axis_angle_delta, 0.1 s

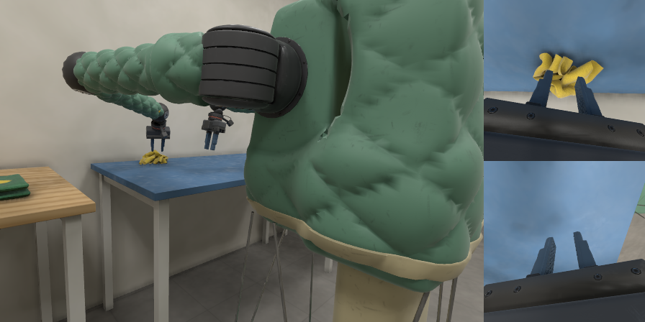R 698 -182 922, 0 21 -98, -100 -7 -1, 30. L 1011 -88 888, 44 -18 -88, 39 92 0, 36. Base. Camera -280 581 1040, 70 -70 -14, -70 -71 4

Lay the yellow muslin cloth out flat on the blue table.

right position: 0.0 0.0 0.0
left position: 0.1 -0.1 -0.7; gripper: 2.4
base: 0.0 0.0 0.0
